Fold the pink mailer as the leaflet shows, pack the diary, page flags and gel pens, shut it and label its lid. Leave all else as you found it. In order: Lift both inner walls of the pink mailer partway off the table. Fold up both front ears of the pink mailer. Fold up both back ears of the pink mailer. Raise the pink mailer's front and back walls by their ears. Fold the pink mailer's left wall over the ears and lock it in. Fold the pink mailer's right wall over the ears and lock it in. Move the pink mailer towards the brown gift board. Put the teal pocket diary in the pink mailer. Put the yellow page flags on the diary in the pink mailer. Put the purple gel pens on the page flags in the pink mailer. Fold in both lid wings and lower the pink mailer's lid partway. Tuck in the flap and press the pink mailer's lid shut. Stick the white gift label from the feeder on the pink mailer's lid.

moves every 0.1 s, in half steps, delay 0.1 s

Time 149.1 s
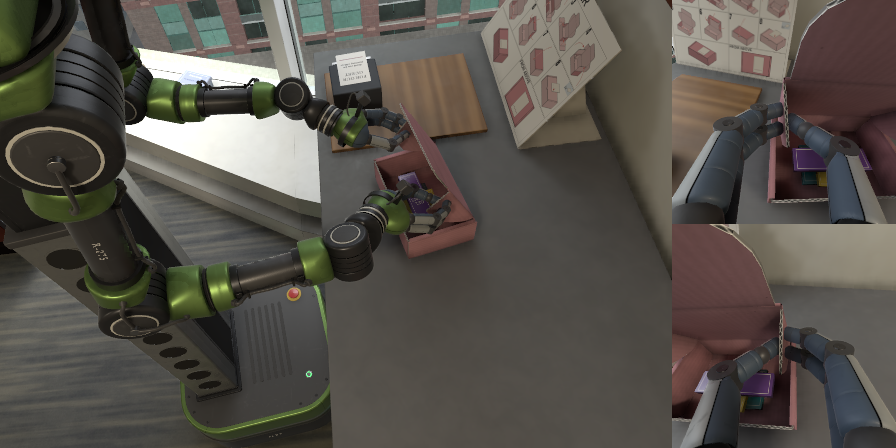C557 R528708394585539534537500407000t500491643i512506645m488506644e404674338 L513708443590540518520500402000t500509643i512493646m488494644e374672453

R473546494498492502500 L475544491500510502500t500486493i500525487
R477548495498492502500 L477546491i500523488
R480548496498492502500 L481546492502508502500i500521490
R484546497500492502500 L485544493502508502500i500524488
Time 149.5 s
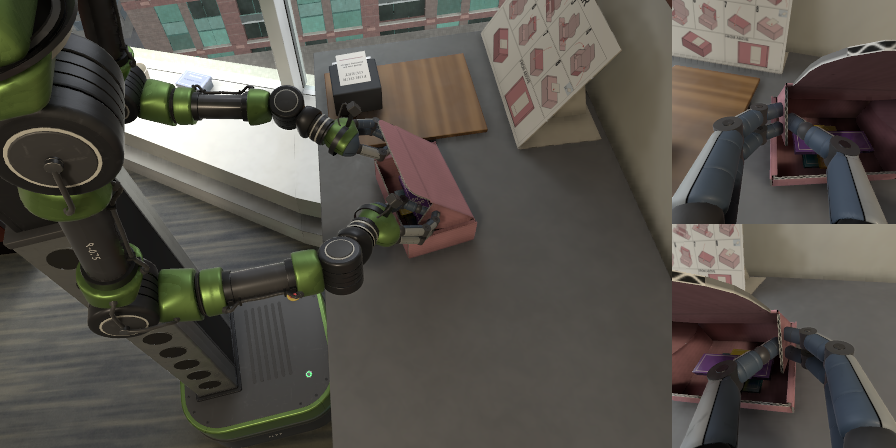C557 R524715393584540536540500408000t500491643i512506645m488506644e402673339 L509715442590540515517499401000t500509643i512493646m488494644e372671452

R486540497 L487538495
R490530500499494504500 L491528494
L495516495500504502500
hold
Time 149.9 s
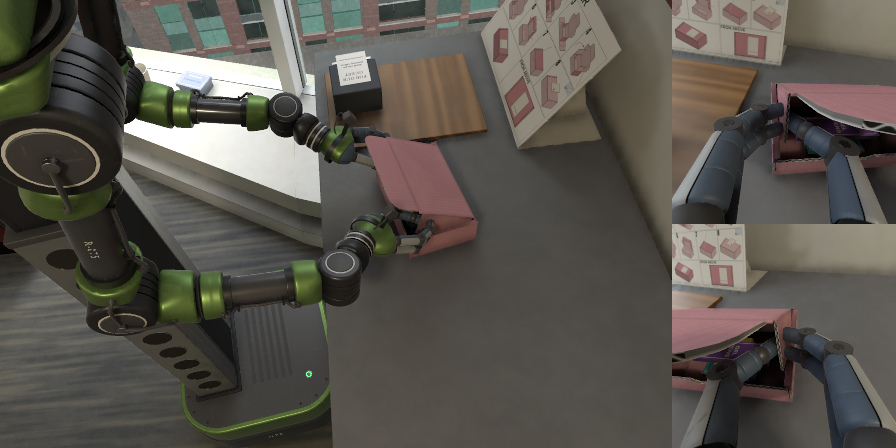C557 R522720392583539539542500409000t500490643i512505645m488506644e402673339 L507720442591540514515500401000t500509643i512494645m488494644e372671452

R497508504
R497506504 Li500524487m500503498
hold
Rt500507497i500488495m500498499
Rt500501500i500499500m500500501
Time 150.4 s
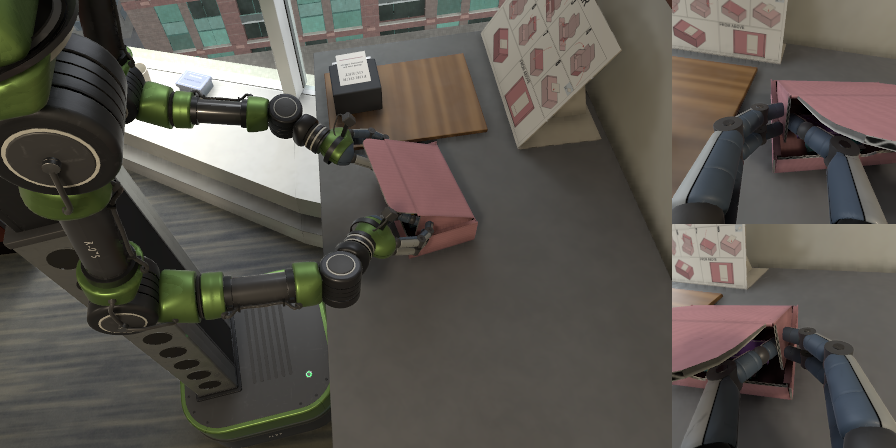C557 R522720392583540539542500409000t500490643i512505645m488506644e402673340 L507721442591540513514500401000t500509643i512494645m488494644e372671452

R495504503t500499500i500501500m500502500 L501502494
R495504503498500502500t500497500i500502500m500503500
R490500500497502504500t500496499i500502499m500504499
R480494498496506507500t500491501i500510500m500509501
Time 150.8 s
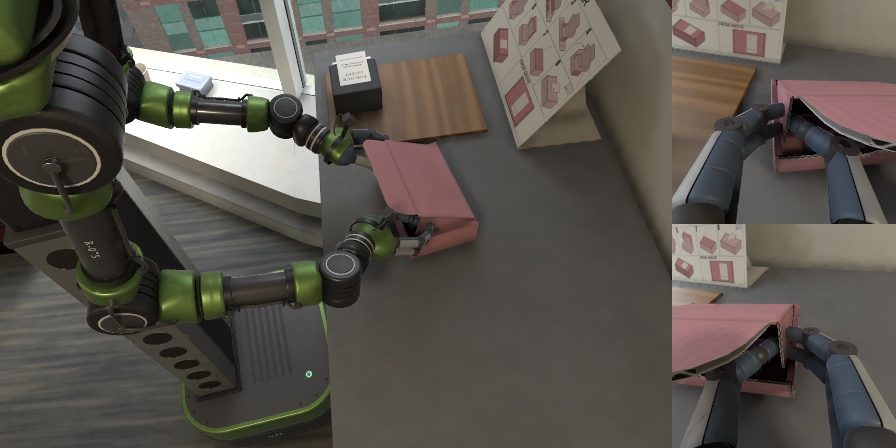C557 R521721392583541538542500409005t500487643i512510646m488510644e401673339 L507721442591540513514500401000t500509643i512494645m488493644e372671452

R462488494495510513500t500484502i500518500m500519501
R442480492492514517500t500487502i500521500m500518502
R425486505487510516500t500491501i500512500m500511501
R416502531480498508500i500504501 Lt500485492m500502500
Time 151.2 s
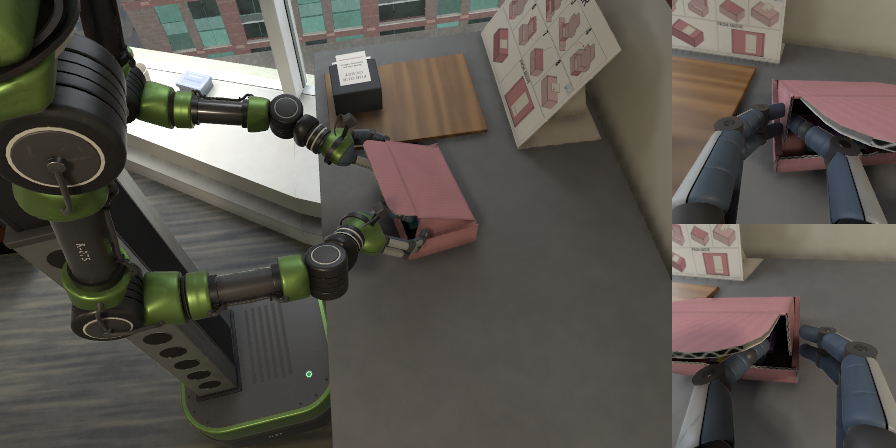C557 R513719391581549532537499407038t500473645i512529646m488527646e394670335 L507721442591540512514500401000t500509644i512495645m488494643e372671452

R412516557474484499500
R411524573469474491500i500498500
R415520574466470487500
R421512567464470486500i500499500
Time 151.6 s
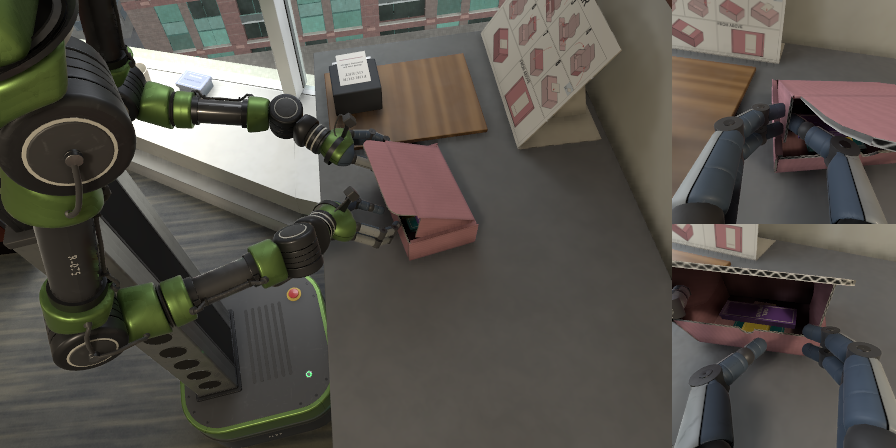C557 R499722401579552532546483413039t500472645i512528646m488527646e394668322 L507721441591540512514500401000t500509644i512495645m488494644e372671452

R428502559464470486500
R436490550464470486500
R445480539464472484500
R455470531462472484500
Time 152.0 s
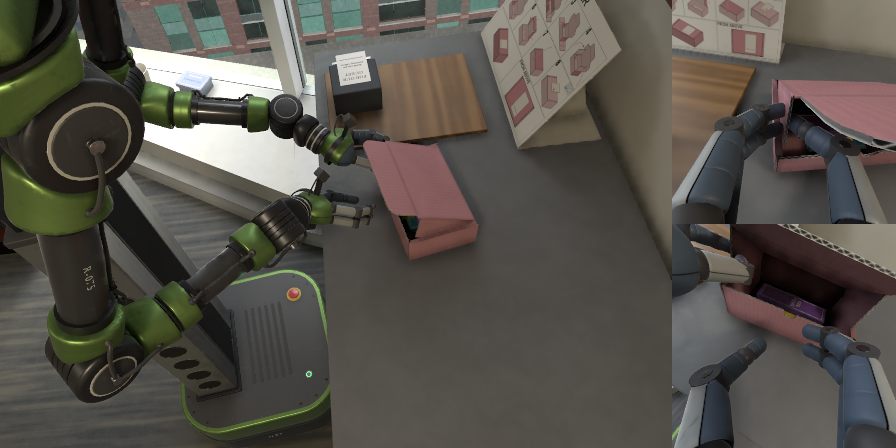C557 R488721410578552534557463427039t500472645i512528647m488527646e401668313 L507721441591540512514500401000t500509644i512495645m488494644e372671452

R464460523461474482500
R474452515461476480500
R484444509462478478500
R493438503462480478500
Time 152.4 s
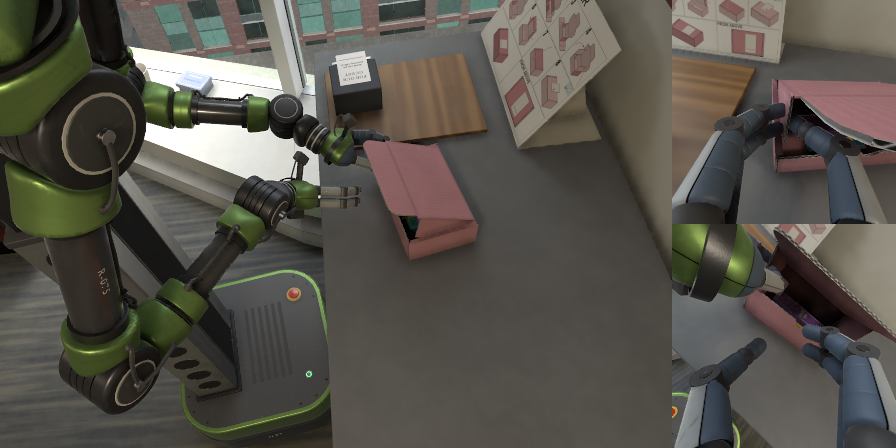C557 R483714413579551534561443445039t500472645i512528647m488527646e407668310 L507721441591540512514500401000t500509644i512495645m488494644e372671452

R502432498462482476500
R511428494463482474500
R522424492463484472500
R532422492463486470500
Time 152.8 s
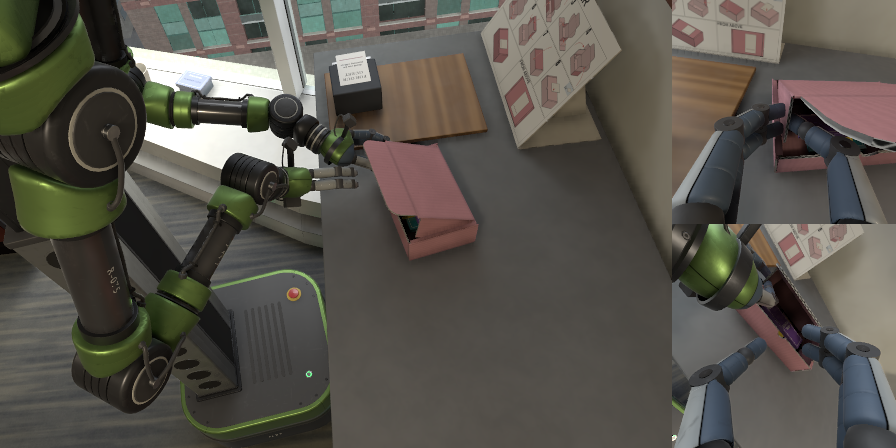C557 R485703412582546533556425465039t500472645i512528647m488527646e411669311 L507721441591540512514500401000t500509644i512495645m488494644e372671452

R540424494464488468500
R546426495464490466500
R553432501467492464500
R558438506467494460500
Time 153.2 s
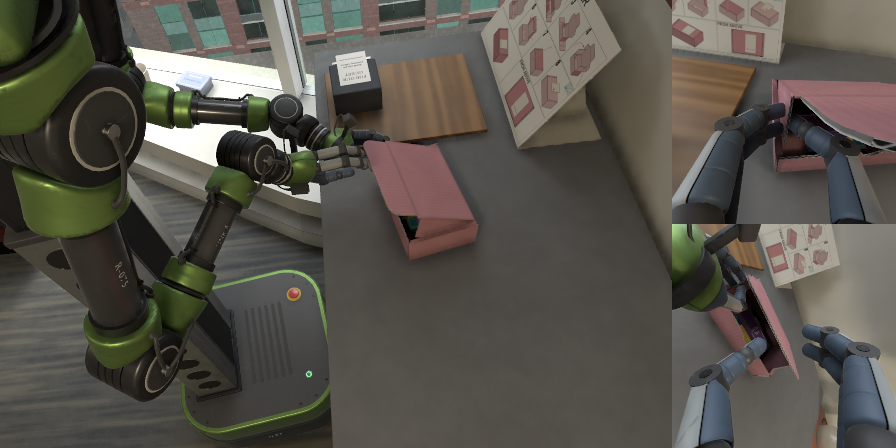C557 R492691412588537530542411485039t500472645i512528647m488527646e414671316 L507721441591540512514500401000t500509644i512495645m488494644e372671452

R565452514470496459500
R567468522472498457500
R558486526477500463500
R536508522483500472500
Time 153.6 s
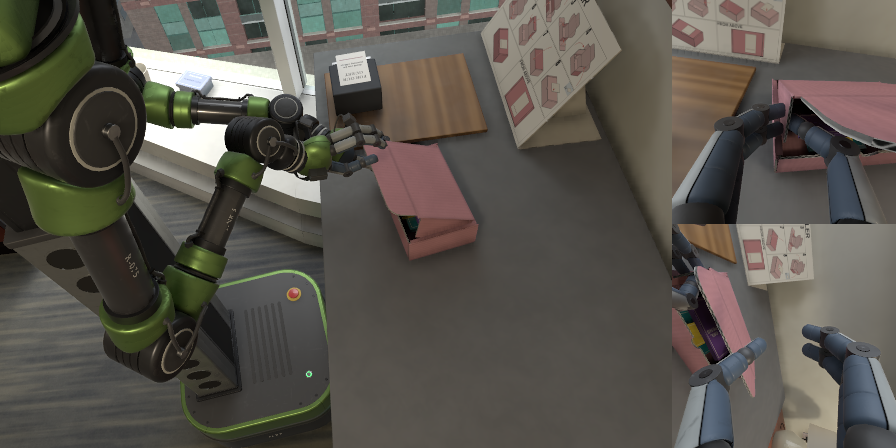C557 R502684415594520527521402500039t500472645i512528647m488527646e417674323 L507721441591540512514500401000t500509644i512495645m488494644e372671452

R516518513492500482500
R505516505496500491500
hold
hold
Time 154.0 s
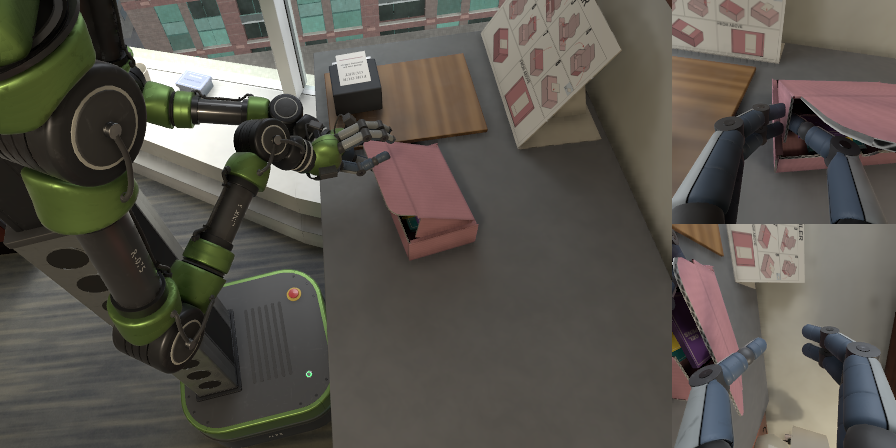C557 R505687416595514527513401504039t500472645i512528647m488527646e418674325 L507721441591540512514500401000t500510644i512495645m488494644e372671452

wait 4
R502500498
Lt500484491m500501500
hold
hold
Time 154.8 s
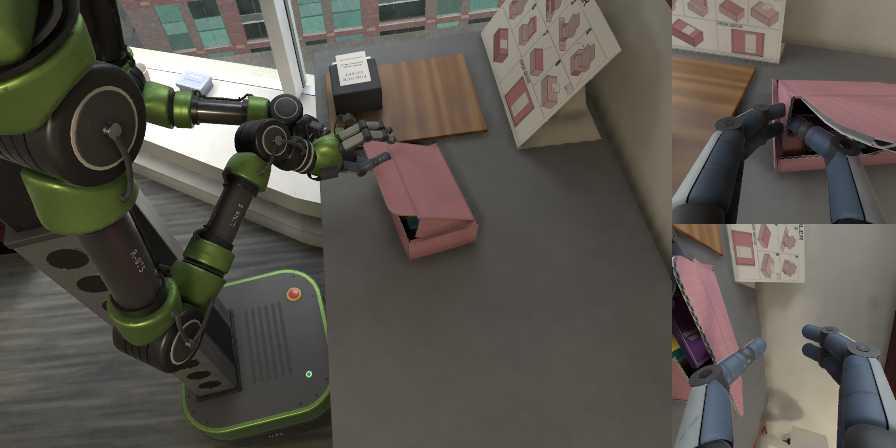C557 R505687416595514527513401504039t500472645i512528647m488527646e418674325 L507721441591540512514500401000t500510644i512495645m488494644e372671452

hold
Lt500492496i500512495
L498500500t500500501i500501500m500500499
L496500499t500501500i500499500m500498500
L494498499501500504500t500502500i500497500m500497500
L486494497501498506500t500503499i500497499m500495500
L474488497498494510500t500509500i500488500m500491501
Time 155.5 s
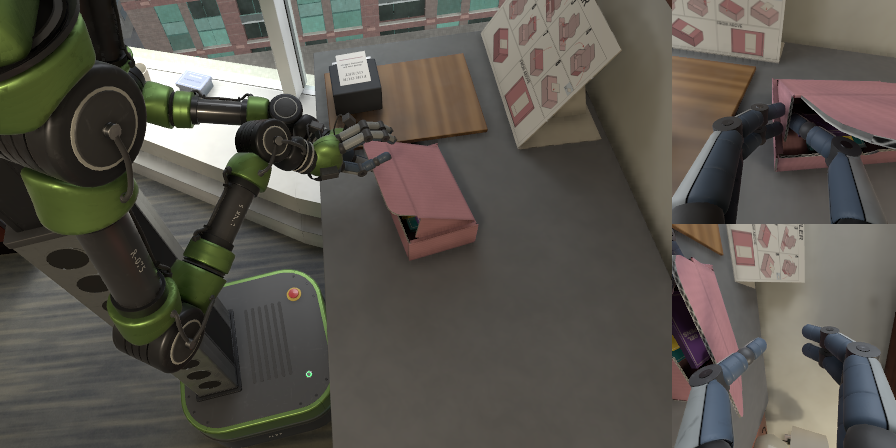C557 R505687416595514527513401504039t500472645i512528647m488527646e418674325 L506721441590541512514500401003t500512644i512493645m488492644e371671452

L455480501496492518500t500518501i500479501m500482502
Rt500499501 L441470510493490525500t500521501i500477501m500478502
L441462539489496532500t500515501i500483501
L455454570484504536500i500490501m500489501
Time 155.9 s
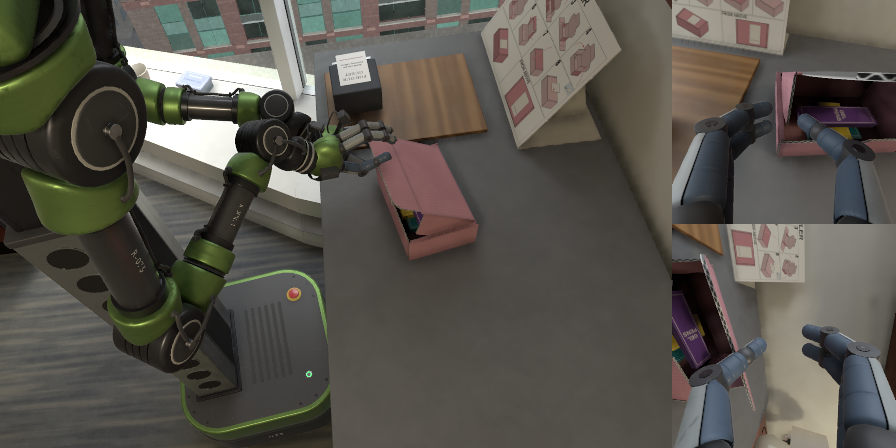C557 R505687416595514527513401504039t500472645i512528647m488527646e418674325 L499718442585551515518499402040t500530645i512473646m488473646e364668452

Rt500499500 L482440586480510539500
L509426586479514541500
L538412571479514543500
L562406556479514543500
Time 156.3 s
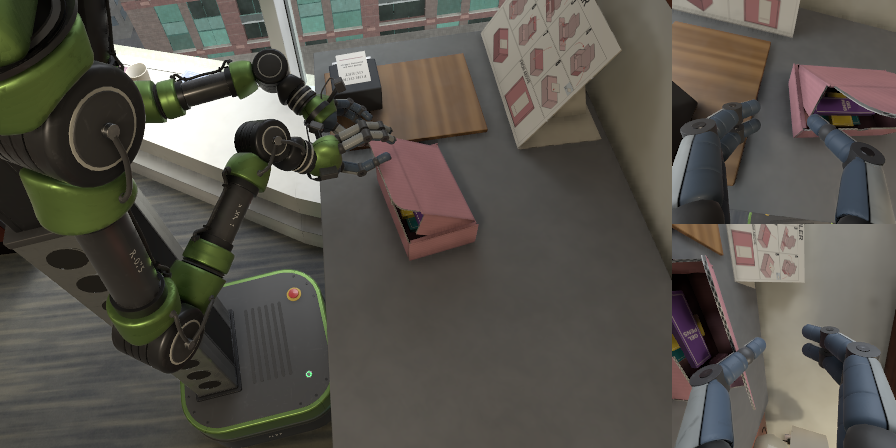C557 R505687416595514527513401504040t500471646i512528647m488527646e418674325 L497707455571570502513490401052t500535645i512466647m488466647e375672441

L584406536478514545500
L603412517480514545500
L618428494480514545500
L626450475480514545500
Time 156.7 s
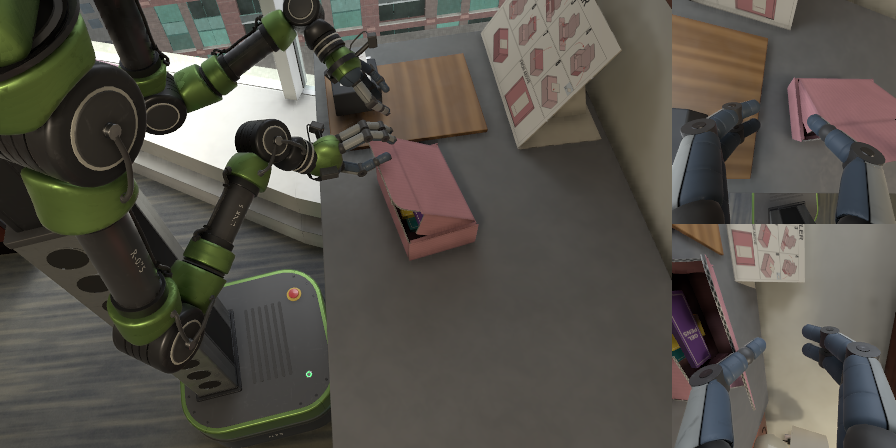C557 R505687416595514526514401504039t500471646i512528647m488527646e418674325 L509695459555583490509482402052t500535645i512466647m488466647e405677453

L628480455482514545500
L625512440483514543500
L613544430486512540500
L597572426486510536500
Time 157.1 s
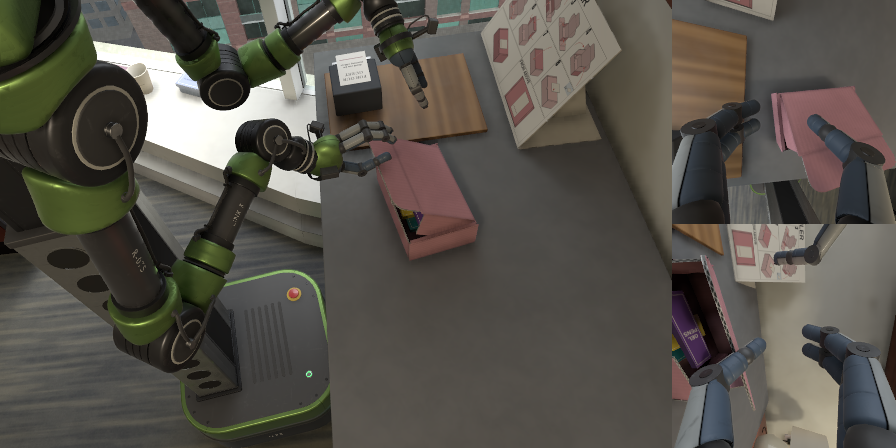C557 R505687416595514526514401504039t500471645i512528647m488527646e418674325 L529693452531592477507474404052t500535645i512466647m488466647e434671460

L581594427488508530500
L566610428488508526500
L553622431491508523500
L540626435494506519500
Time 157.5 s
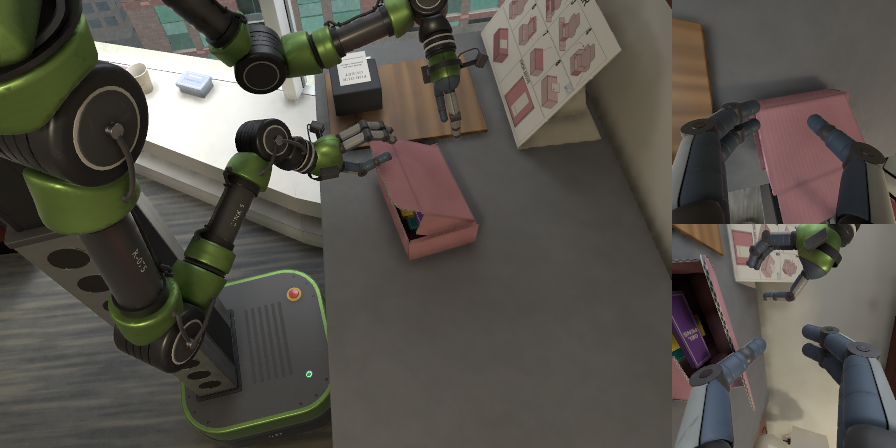C557 R505687416595514526514401504039t500471645i512528647m488527646e418674325 L543708441513594469507468405052t500535645i512466647m488466647e451663460

L526618446495504515500
L511602457496502509500
L496580473497502505500
L487558483
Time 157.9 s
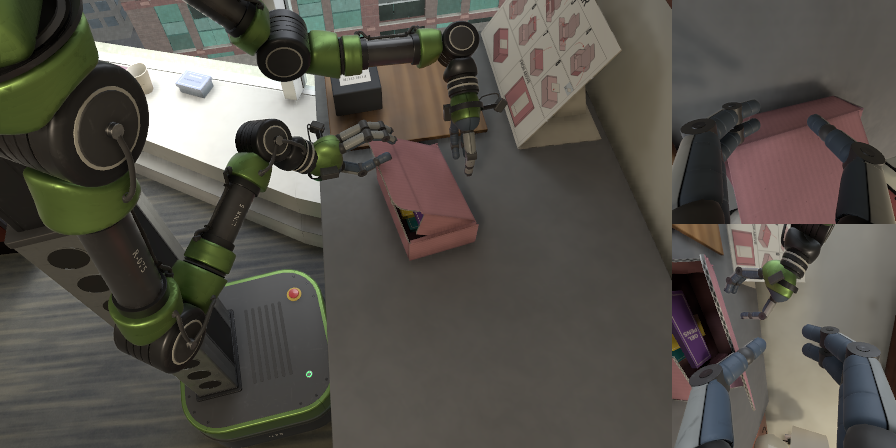C557 R505687416595514526514401504039t500471645i512528647m488527646e418674325 L547726432503594466508466406052t500535645i512466647m488466647e462656458

Rt500499500 L487534493
hold
hold
hold
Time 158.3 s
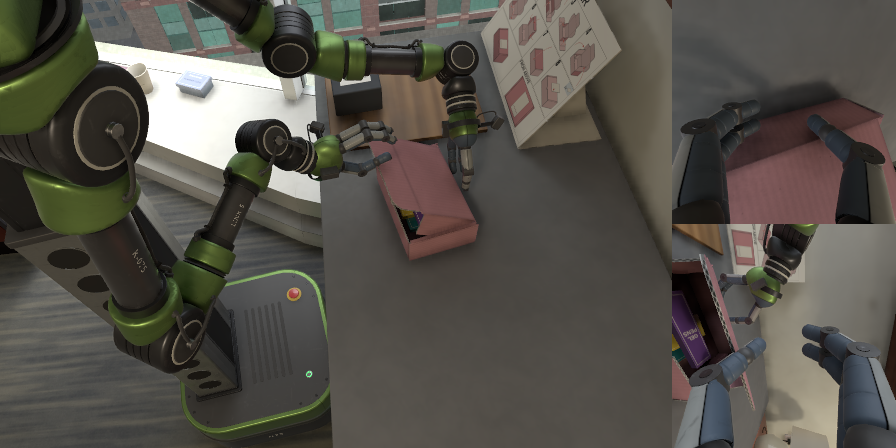C557 R505687416595514527514401504039t500471645i512528647m488527646e418674325 L546732431502594466507466406052t500535645i512466647m488466647e462656458

L498500500
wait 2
R491506496502500492500 L495498495
R486514491505500485500 L491498492
R480522488507500477500 L490498488
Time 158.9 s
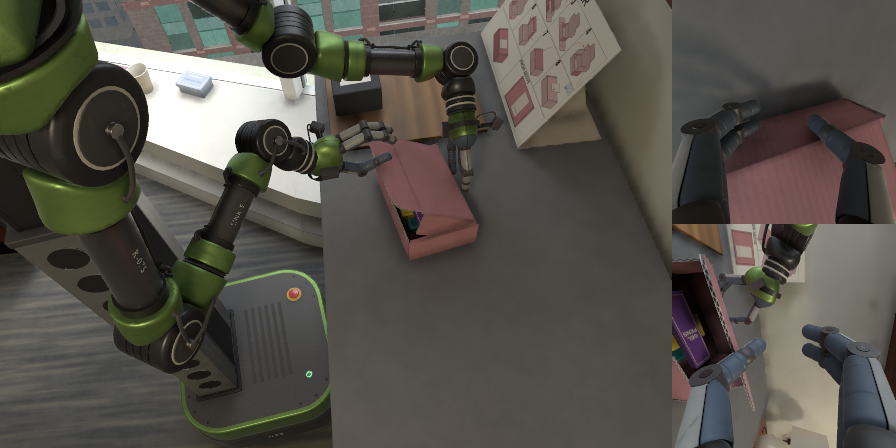C557 R505687416596512526512401504039t500471645i512528647m488527646e418674323 L546732430502594466507466406052t500535645i512466647m488466647e462656458

R477526485508500473500 L490498488
R477528485508500471500 L492500490
R478528487507500469500t500498500
R478526489507500465500 Lt500501500
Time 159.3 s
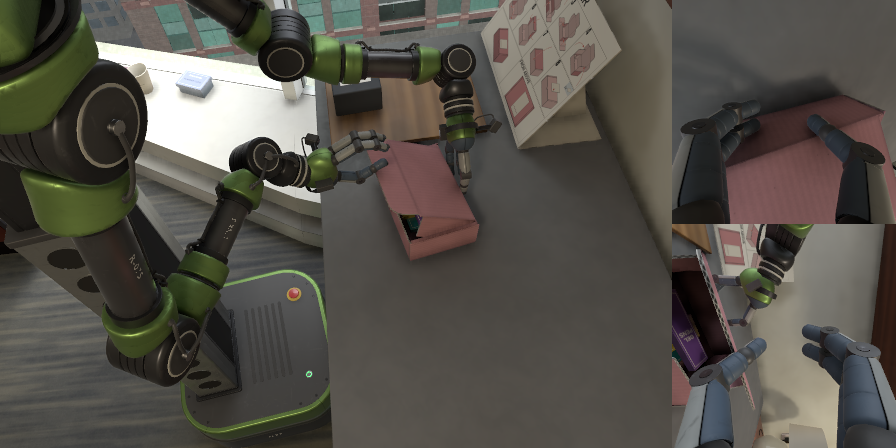C557 R501691414596498526498400499039t500472645i512528647m488527646e418672318 L544732429503594466507466406052t500535645i512466647m488466647e460657457

R479526492510500463500
R479526494510500461500
R480526496510500461500t500496501
R484526497510498463500
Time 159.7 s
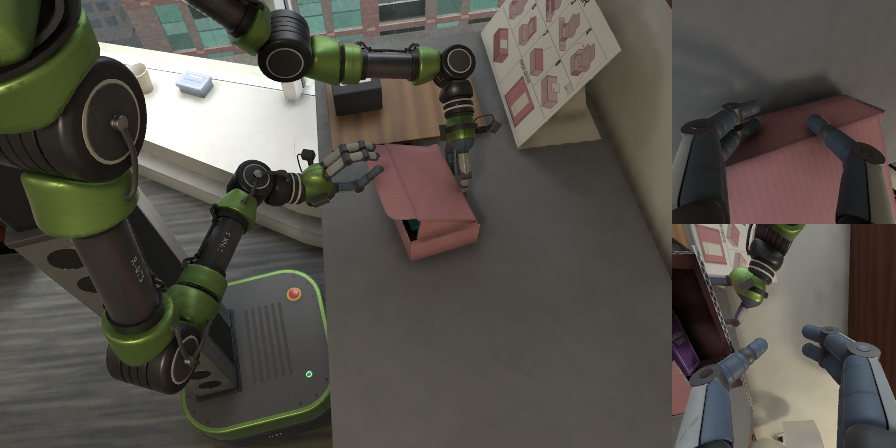C557 R498694412594478525479402495037t500473645i512528647m488527646e420672316 L545732429503594466508466406052t500535645i512466647m488466647e460657457

R490526500509498467500t500494502
R496524499508498473500
R500524500505500478500t500492502
R506524501504500482500t500490502 Lt500502501
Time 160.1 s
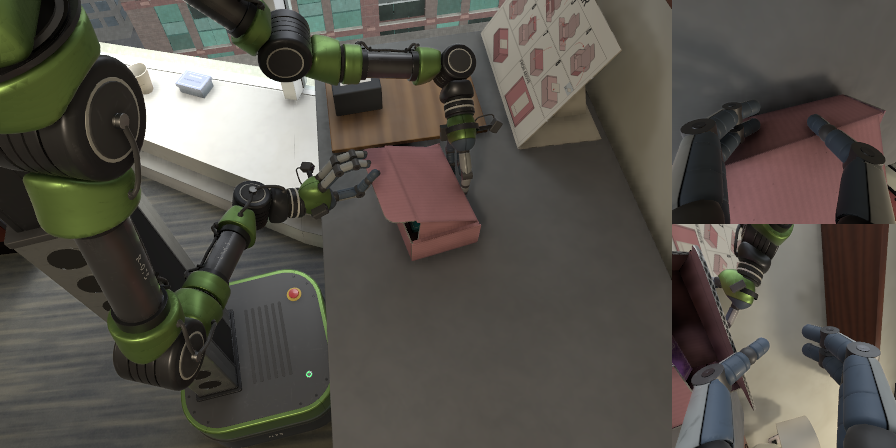C557 R496698412589462525463407490035t500476645i512528647m488527646e421673318 L545732429503594466508466406052t500535645i512466647m488466647e461657457

R511526504503500486500t500489502
R519528506t500487502 L490500498
R525528505501500496500t500486502 Lt500503500m500500499
R531526507500502502500t500484502
